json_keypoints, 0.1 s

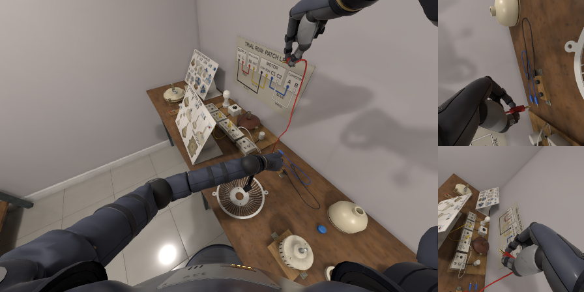R 508 -171 586, 27 -11 -96, 95 19 25, 0, tips 18 37 124, 18 59 127, 7 45 63, -10 43 56, -22 42 51. L 521 -236 148, 78 -17 -60, 25 97 6, 1, tips 15 -34 124, 16 -57 125, 7 -44 67, -9 -40 59, -21 -40 54. Base. Head 0 50. Camera 127 0 715, 64 0 -77, 0 -100 0
{"right": {"points": [475.6, -158.2, 701.1, 498.7, -172.8, 583.8, 517.7, -169.0, 588.8], "thumb": [18.0, 36.9, 124.5], "index": [18.0, 58.5, 126.9], "middle": [6.6, 45.1, 63.0], "ring": [-10.5, 43.2, 55.5], "little": [-22.1, 41.6, 50.5]}, "left": {"points": [426.7, -215.2, 219.8, 523.5, -225.6, 148.8, 518.1, -246.2, 147.6], "thumb": [15.2, -34.3, 124.1], "index": [16.0, -57.2, 125.5], "middle": [6.7, -44.0, 67.1], "ring": [-9.4, -40.3, 59.2], "little": [-21.1, -39.7, 53.8]}, "base": [0.0, 0.0, 0.000], "head": [0.001, 0.871]}

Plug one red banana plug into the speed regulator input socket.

{"right": {"points": [475.7, -158.2, 701.2, 498.8, -172.9, 584.0, 517.8, -169.0, 588.9], "thumb": [19.4, 54.9, 117.5], "index": [18.8, 38.5, 119.2], "middle": [6.7, 44.3, 62.9], "ring": [-10.3, 42.7, 55.7], "little": [-21.7, 41.6, 50.5]}, "left": {"points": [426.8, -215.2, 219.8, 523.3, -226.2, 148.8, 518.2, -245.5, 147.7], "thumb": [17.1, -50.1, 118.6], "index": [18.9, -40.5, 119.2], "middle": [6.6, -44.0, 64.9], "ring": [-9.5, -41.3, 57.2], "little": [-21.0, -40.5, 52.5]}, "head": [0.001, 0.870]}
